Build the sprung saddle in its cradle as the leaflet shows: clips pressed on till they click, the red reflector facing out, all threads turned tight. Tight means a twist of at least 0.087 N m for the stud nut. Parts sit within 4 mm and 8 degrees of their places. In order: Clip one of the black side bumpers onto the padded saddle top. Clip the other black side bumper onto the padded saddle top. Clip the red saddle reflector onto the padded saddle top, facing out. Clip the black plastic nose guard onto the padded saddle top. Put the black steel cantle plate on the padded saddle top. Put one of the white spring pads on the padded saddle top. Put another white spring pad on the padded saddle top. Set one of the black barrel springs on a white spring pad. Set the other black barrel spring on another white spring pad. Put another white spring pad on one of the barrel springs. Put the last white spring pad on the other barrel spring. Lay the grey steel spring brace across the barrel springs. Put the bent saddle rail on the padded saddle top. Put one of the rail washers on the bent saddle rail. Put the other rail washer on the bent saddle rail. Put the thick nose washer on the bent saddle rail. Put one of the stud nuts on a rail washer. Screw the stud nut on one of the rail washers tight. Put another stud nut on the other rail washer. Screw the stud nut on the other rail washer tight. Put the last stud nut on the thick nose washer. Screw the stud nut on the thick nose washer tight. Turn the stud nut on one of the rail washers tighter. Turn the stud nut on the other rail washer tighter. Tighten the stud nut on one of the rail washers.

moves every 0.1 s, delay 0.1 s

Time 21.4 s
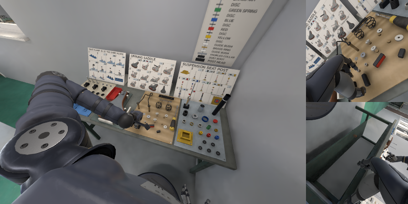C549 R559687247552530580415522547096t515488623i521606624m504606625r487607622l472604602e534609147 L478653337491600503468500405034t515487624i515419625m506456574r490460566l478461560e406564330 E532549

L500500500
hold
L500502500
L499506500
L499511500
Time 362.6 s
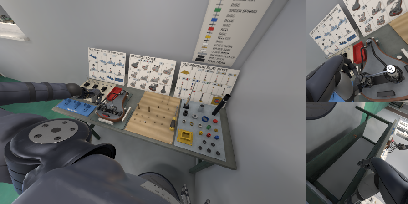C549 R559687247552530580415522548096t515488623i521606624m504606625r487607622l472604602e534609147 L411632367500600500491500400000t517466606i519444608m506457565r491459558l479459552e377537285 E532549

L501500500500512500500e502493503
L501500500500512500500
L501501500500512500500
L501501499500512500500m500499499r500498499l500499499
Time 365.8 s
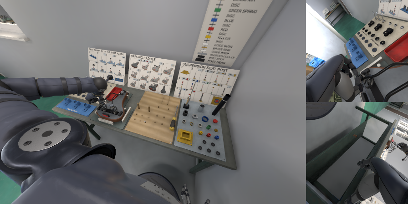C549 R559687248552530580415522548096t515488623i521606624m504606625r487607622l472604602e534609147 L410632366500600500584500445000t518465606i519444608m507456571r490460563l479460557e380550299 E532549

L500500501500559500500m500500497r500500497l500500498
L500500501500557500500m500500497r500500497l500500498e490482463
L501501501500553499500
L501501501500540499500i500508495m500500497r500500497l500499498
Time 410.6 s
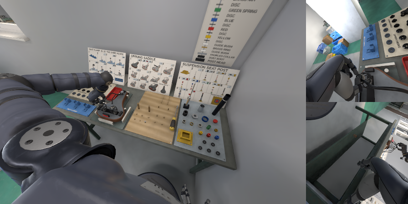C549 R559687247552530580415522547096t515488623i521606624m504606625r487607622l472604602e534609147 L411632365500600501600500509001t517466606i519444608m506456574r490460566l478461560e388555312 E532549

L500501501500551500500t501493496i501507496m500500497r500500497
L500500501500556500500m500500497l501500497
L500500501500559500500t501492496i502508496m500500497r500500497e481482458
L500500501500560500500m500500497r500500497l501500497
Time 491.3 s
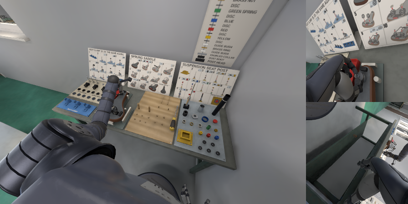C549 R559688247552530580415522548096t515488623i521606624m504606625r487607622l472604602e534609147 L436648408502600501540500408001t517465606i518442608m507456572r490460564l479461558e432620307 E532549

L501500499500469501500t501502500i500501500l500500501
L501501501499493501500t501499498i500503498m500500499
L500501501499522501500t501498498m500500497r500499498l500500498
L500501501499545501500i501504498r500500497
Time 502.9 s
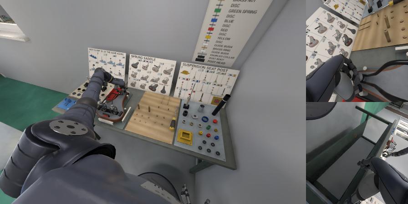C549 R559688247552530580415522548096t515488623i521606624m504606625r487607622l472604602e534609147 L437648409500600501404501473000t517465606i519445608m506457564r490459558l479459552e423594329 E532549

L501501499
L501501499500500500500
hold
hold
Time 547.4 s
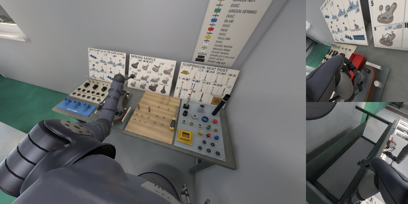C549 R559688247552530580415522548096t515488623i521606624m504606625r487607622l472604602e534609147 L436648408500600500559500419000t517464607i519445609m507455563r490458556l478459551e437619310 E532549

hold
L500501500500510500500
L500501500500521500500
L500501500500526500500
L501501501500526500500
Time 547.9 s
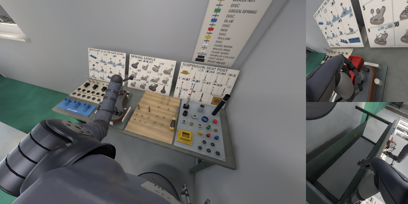C549 R559688247552530580415522548096t515488623i521606624m504606625r487607622l472604602e534609147 L436648408500600500538500407000t519464607i518445609m507455563r490458556l478459551e431619308 E532549

L501501501500526500500
L502501500500527500500t502477484i506524481r500499500l500499500
L504500498500527500500t502483489
L505499497500526500500t502483488
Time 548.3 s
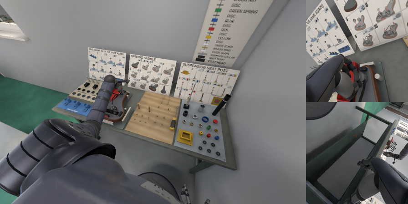C549 R559687247552530580415522547096t515488623i521606624m504606625r487607622l472604602e535609147 L435648409500600500501500400000t519456603i519447608m507455563r490457556l478458551e423616307 E532549

L505500497500517500500t502483488i506523482
Lt502482487i506524481
Li506524481
L501498499500500500500
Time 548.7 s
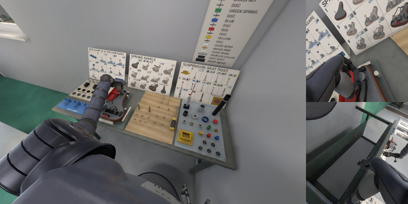C549 R559687247552530580415522547096t515488623i521606624m504606625r487607622l472604602e535609147 L435648409499600500486500401000t519456604i519446608m507455563r490457556l478458551e421614307 E532549

Lt502483486i506524480
Lt503483485
Li506522480
hold
L501499499t503484485i506521481m500500499r500500499l500500499
Lt502488489i505517486m500499497r499499498l500499498
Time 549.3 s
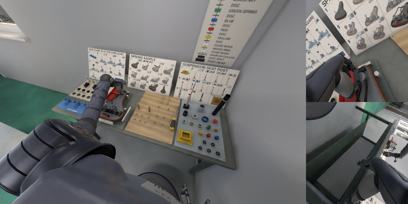C549 R559687247552530580415522547096t515488623i521606624m504606625r487607622l472604602e534609147 L435648409500600500487500401000t519456604i519448608m507455563r490457556l478458551e421614308 E532549

Lt501493492i504513490
Lt500497496i503508494m500499497r500499498l500499498
Lt499502499i502504497m500499498r500499498
Lt499503499i501501498m500500499r500500499
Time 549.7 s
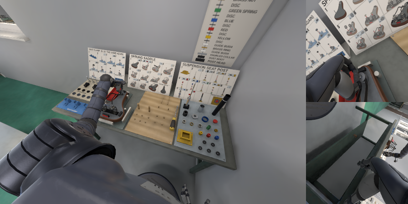C549 R559688247552530580415522547096t515488623i521606624m504606625r487607622l472604602e534609147 L435648409499600500487500401000t519458603i519448607m507454559r490456554l477457549e421614308 E532549

Lt499507501i500495500m500501505r500503502l500501501
Lt499511503i499490501m500502509r500503506l501502507
Lt499510503i499489501m499502513r500503511l502504511
Lt499506502i498493501
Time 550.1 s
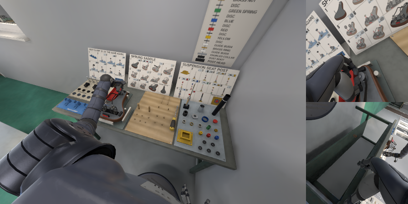C549 R559688247552530580415522548096t515488623i521606624m504606625r487607622l472604602e534609147 L435648409499600500486500401006t518468605i519439608m507456568r490460559l478459554e420614308 E532549

Lt500501501i499498500m500501507
L501500499500491500500m500500503r500500502
L504500497501475500500t500499500r500500502
L506500496501462500500t500499500i500501500
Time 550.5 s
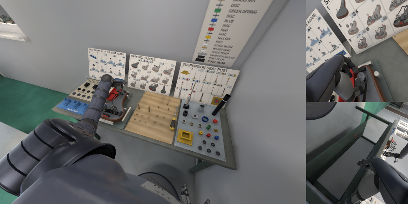C549 R559688247552530580415522548096t515488623i521606624m504606625r487607622l472604602e535609147 L435648409500600500496500400008t518469606i518436608m506457574r490460565l479461559e421614308 E532549

L504500496500457500500t500499500
L501500498500457500500t500499501
L500500499500458501500
L500501500500467501500t500497500i500504500
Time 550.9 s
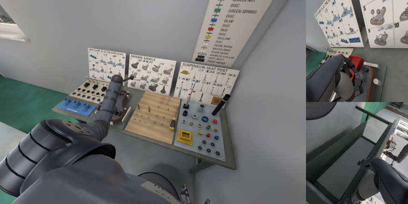C549 R559688247552530580415522548096t515488623i521606624m504606625r487607622l472604602e534609147 L436648408501600500555500416006t517468606i518437608m506456574r490460566l479461560e434620309 E532549

L501500500500484501500t500497500
Lt500497500i500504500
Lt500498500i501504500
L500500500500500500500t500498500i501504500
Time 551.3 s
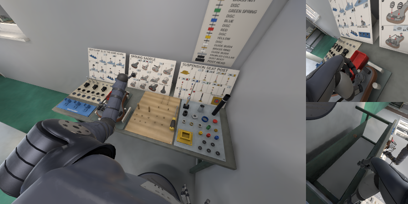C549 R559688247552530580415522548096t515488623i521606624m504606625r487607622l472604602e534609147 L436648408500600501571501430001t518465606i518441609m506456574r490460566l479461560e441619312 E532549

L500500500t500502500i501504500
Li500500499
Lt501496497i501505496m500500499r500500498l500500499
Lt502486492i503513490m500500497r500500497l500500497
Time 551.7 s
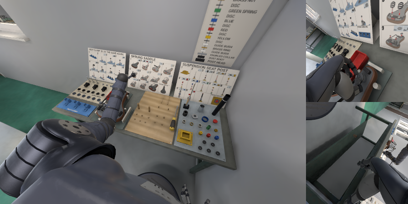C549 R559688247552530580415522548096t515488623i521606624m504606625r487607622l472604602e534609147 L436648408500600501572501430001t518465606i519443608m506456574r490460566l479461559e441619312 E532549

Lt503479486i504519485r500500497
Lt503481488i504516488m500500497r500500497
Lt502486492i503512493m500500497r500500497l501499498
Lt499503503i499497504m500500503r500500503l500500503
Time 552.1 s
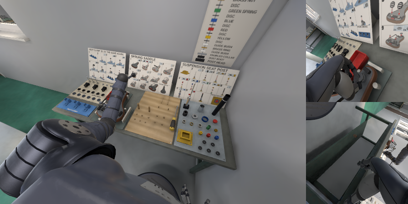C549 R559688247552530580415522548096t515488623i521606624m504606625r487607622l472604602e534609147 L436648407500600501572501430000t518459604i520448605m506456570r490460562l479461556e441619312 E532549

Lt499499502i499499503
Li500498503
Lt500498499i500501500
Lt502488492i502510493m500500498r500499498l500500498
Lt503480485i504518486m500500497r500500497l501500497
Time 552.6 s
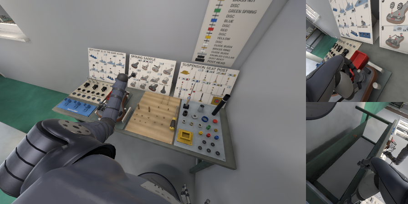C549 R559688247552530580415522548096t515488623i521606624m504606625r487607622l472604602e534609147 L436647408500600501571501430000t517459606i519447607m506457574r490460566l479461560e441619312 E532549

Lt504479484i505519485m500500497r500500497
Lm500500497r500500497l501499497
Lm500500497r500500497
Lt504479484i505520485m500500497l500500498
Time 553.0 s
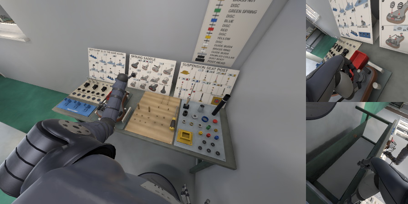C549 R559688247552530580415522548096t515488623i521606624m504606625r487607622l472604602e534609147 L436648408500600501571501430000t517458605i519448606m506456571r490460563l479461556e441619312 E532549

Lm500500497r500500497l500500498
Lm500500497l500500498
Lt504478484m500500497r500499497l500499498
Lm500500497l500499498
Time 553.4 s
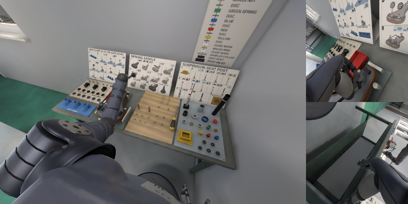C549 R559688247552530580415522548096t515488623i521606624m504606625r487607622l472604602e534609147 L436648408500600501572501430000t517458605i519449606m507456566r490460559l479460553e441619312 E532549

Lt504478483i505520484
Lm500499498r500499499l500499498
Li505521484
hold
Lr499499499
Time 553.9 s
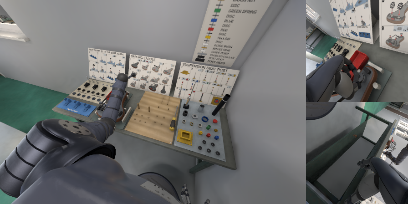C549 R559688247552530580415522548096t515488623i521606624m504606625r487607622l472604602e534609147 L436647408500600501572501430000t517458606i519449607m507455563r490458556l478458551e441619312 E532549

Lt504480485i504518486m500500501r499499500l500500501
Lt502491493i502508493m500502503r500500503l501501503
Lt500504499i499495499m500500506r500502508l501502507
Lt500509501i498490501m500501506l500502504
Lm500500505r500501503
Lt500507502i499494502m500500502r500500502l500500502
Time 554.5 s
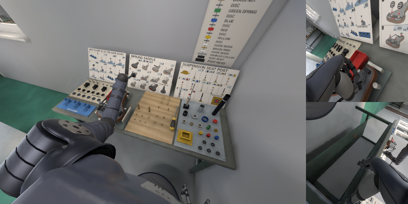C549 R559688247552530580415522548096t515488623i521606624m504606625r487607622l472604602e534609147 L436648407500600500572501430001t517465606i518441607m507457570r490460564l478460556e441619312 E532549

Lm500500502r500500502
Lm500500502
Ll500500502
L500499500m500500502r500500501
Lm500500502
hold
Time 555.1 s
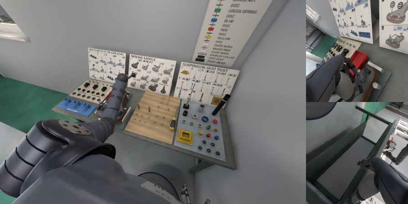C549 R559688247552530580415522548096t515488623i521606624m504606625r487607622l472604602e534609147 L436648407500600501571501430005t517468607i518439608m507457573r490460566l478461559e441619312 E532549

L499500500t500495500i500505500
hold
L500501500i501505500
Li501505500
Li500501500
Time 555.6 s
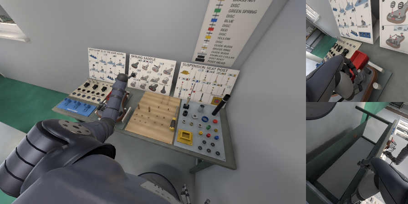C549 R559688247552530580415522548096t515488623i521606624m504606625r487607622l472604602e534609147 L436648408500600501572501430000t517463607i519443609m507457574r490460566l478460559e441619312 E532549

Lt500503500
Lt501495495i502509494m500500499r500500498l501500499
Lt502489492i503514491m500500497r500500497l501500498
Lt502489494l501500497
L501500499t501492496i501510495m500500497r500500497
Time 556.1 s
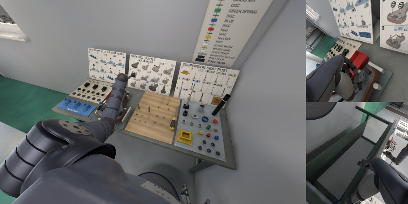C549 R559688247552530580415522547096t515488623i521606624m504606625r487607622l472604602e534609147 L436648408500600501572501430000t518459603i520448605m507457573r490460565l479460558e441619312 E532549

Lt501491496i502510495m500500497r500500497l500500498
Lt500501503i500500502m499500504r500500503l500501503
Lt499498503i499500502
Lt500498502l500500503
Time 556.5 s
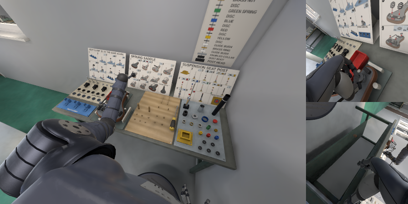C549 R559688247552530580415522548096t515488623i521606624m504606625r487607622l472604602e534609147 L436648408500600501571501430000t518460604i520449606m507457570r490460562l479461556e441619312 E532549

Lt500497501m500499501
Lt501500500i501503499m500499499r500500499
Lt501500499i501503498m500500497r500500498l500500498
Lm500500497r500500497
Lm500500497r500500497l501500497
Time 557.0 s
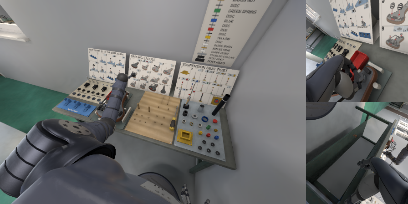C549 R559688247552530580415522548096t515488623i521606624m504606625r487607622l472604602e534609147 L436647408500600501571501430000t518460605i520449608m506457572r490460565l478461558e441619312 E532549

Li500502499m500500497
Lr500499498l501499498
hold
Lt500499500i500501499m500500499l500499499
Lt500499500r500499499
Lt500499500
Lt501500500
Lt501500500
Lt500500501
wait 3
Lt500501500
Lt500500499
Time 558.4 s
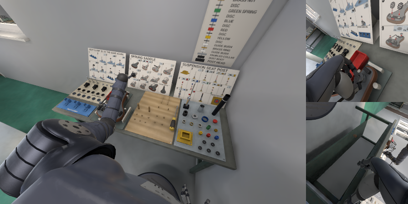C549 R559688247552530580415522548096t515488623i521606624m504606625r487607622l472604602e534609147 L436647408500600501571501430000t517460605i519449607m506457568r490459561l479460555e441619312 E532549

hold
hold
Lt500499500
hold
hold
hold
hold
Li500502500
Lt500498500
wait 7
Lt501500500i500501500
Lt501503501i500496501m500500502r500500502l500500501
Lt500507501i499491501m500501504r500501504l500500502
Lt500507501i499489501r500501505
Li498490501m500500503r500501503l500500502
Lt500502500m500500502r500500502
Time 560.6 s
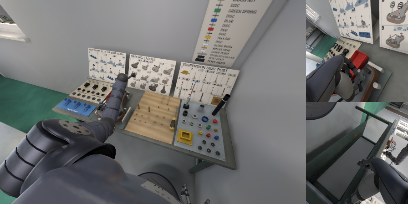C549 R559688247552530580415522548096t515488623i521606624m504606625r487607622l472604602e534609147 L436648407500600501571501430003t517467606i519440608m506458572r490460565l479460557e441619312 E532549

Li500499500m500499502
L500498500l500501501
hold
L500500500
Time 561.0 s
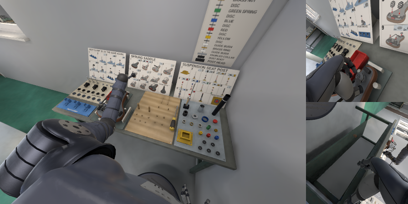C549 R559688247552530580415522548096t515488623i521606624m504606625r487607622l472604602e534609147 L436648407500600501571501430006t517468606i518437608m506457574r490460566l478460558e441619312 E532549

Lt500496500i500504500l501501501
hold
Lt500496500i500504500
Li500504500
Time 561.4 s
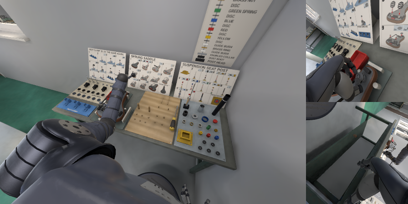C549 R559688247552530580415522548096t515488623i521606624m504606625r487607622l472604602e534609147 L436648407500600501572501430002t517465606i518440608m506457574r490460566l479461559e441619312 E532549

Li500504500
Lt500503500i501504500
Lt500501499i500501499
Lt501493495i502508494m500500498r500500498l500499498
Lt502483490i503515488m500500497r500500497l500500497
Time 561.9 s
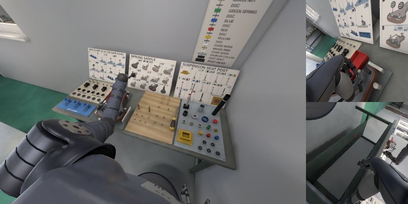C549 R559688247552530580415522547096t515488623i521606624m504606625r487607622l472604602e534609147 L436648407500600501572501430000t517465606i519443608m506457574r490460566l479461560e441619312 E532549

Lt503478486i505520485m500500497
Lt502483490i503514491m500500497r500500497l501500497
Lt499503503i499498504m500500503r500500502l500500503
Lt500500503i500499504l500500503
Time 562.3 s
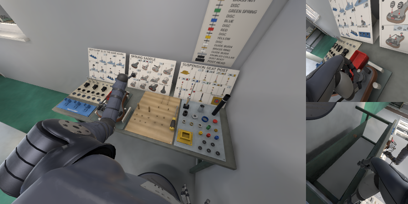C549 R559688247552530580415522548096t515488623i521606624m504606625r487607622l472604602e534609147 L436648407500600501571501430000t518459604i519448605m506457571r491460563l479461556e441619312 E532549

Lt500499502i500499503
Lt501493496i501504497m500499500r499500500l500499500
Lt503483489i503514490m500500497r500500497l500500498
Lt504479484i504518485
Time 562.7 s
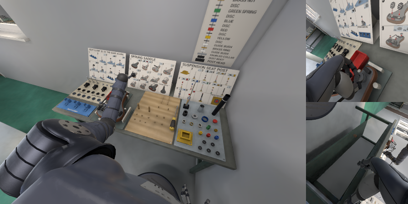C549 R559688247552530580415522548096t515488623i521606624m504606625r487607622l472604602e534609147 L436648407500600501571501430000t518458605i520448606m506456573r490460565l479461559e441619312 E532549

Lt504480486i504518487m500500497r500500497l501500497
Lm500500497r500500497
Lt504479485i504519486m500500497l501499498
Lm500500497r500500497l500500498
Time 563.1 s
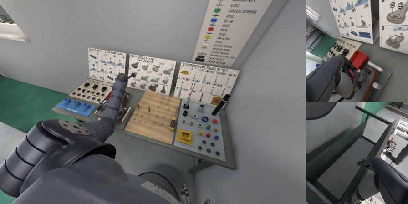C549 R559688247552530580415522548096t515488623i521606624m504606625r487607622l472604602e534609147 L436648407500600501571501430000t517458605i519448606m506456570r490460561l479461556e441619312 E532549

Lt504478484i505520485m500500497l500500498
Lt504478483m500500497r500500497l500500498
Lm500500497l500499498
Li505521484m500500497r500499498l500499498
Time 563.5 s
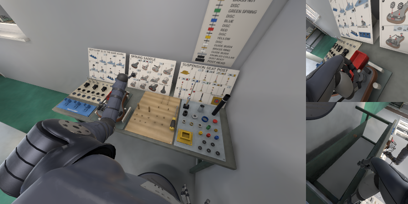C549 R559688247552530580415522548096t515488623i521606624m504606625r487607622l472604602e534609147 L436647407500600501571501430000t517458606i519448607m507456566r491460559l479460553e441619312 E532549

Lm500499498
Lm500499498l500499499
Lr499499499l500499499
Lt505477482i505521483
Lr499499499
Lr500498499
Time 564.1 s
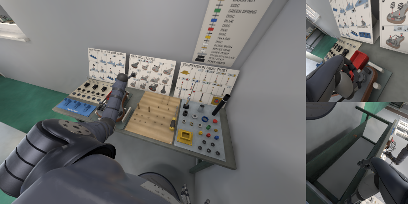C549 R559688247552530580415522548096t515488623i521606624m504606625r487607622l472604602e534609147 L436647408500600501572501430000t517458606i519449607m507455563r490457556l478458551e441619312 E532549

Lt504480484i504519485m500500501r500499500
Lt502490492i502508493m500501505r500501504l501502502
Lt500504500i499495499m500501509r500502508l500501505
Lt500510502i498490501m500501509r500501506l500502505
Lr500501503l500501504
Lt500508502m500500503r500500502l500500502
